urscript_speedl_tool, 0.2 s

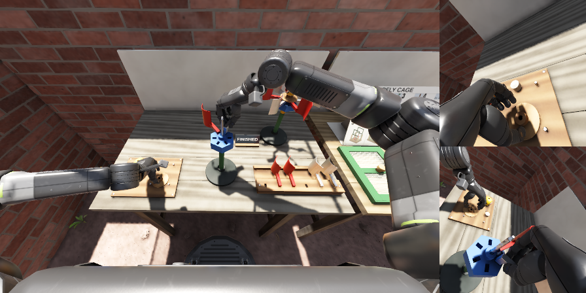R 26 342 391, -2 100 1, -93 -2 37, 6, tips 16 34 124, 21 56 126, 4 54 125, -12 52 121, -27 51 109. L -269 562 310, 9 100 3, 33 0 -94, 46, tips 15 -16 124, 21 -77 125, 4 -77 126, -12 -78 122, -28 -80 109. Base. Head 0 50. Camera 616, 0 77 64, 100 0 0

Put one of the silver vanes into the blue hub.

speedl(in_tool([0.000, 0.000, 0.000, 0.00, 0.00, 0.00]), a=5) # right
rq_move(255) # right
set_thumb([0.000, 0.000, 0.000]) # right
set_index([0.000, 0.000, 0.000]) # right
set_middle([0.000, 0.000, 0.000]) # right
set_ring([0.000, 0.000, 0.000]) # right
set_little([0.000, 0.000, 0.000]) # right
speedl(in_tool([0.000, 0.000, 0.000, 0.00, 0.00, 0.00]), a=5) # left
rq_move(133) # left
set_thumb([0.000, 0.000, 0.000]) # left
set_index([0.000, 0.000, 0.000]) # left
set_middle([0.000, 0.000, 0.000]) # left
set_ring([0.000, 0.000, 0.000]) # left
set_little([0.000, 0.000, 0.000]) # left
set_base([0.000, 0.000, 0.00])
set_head([0.00, 0.00])
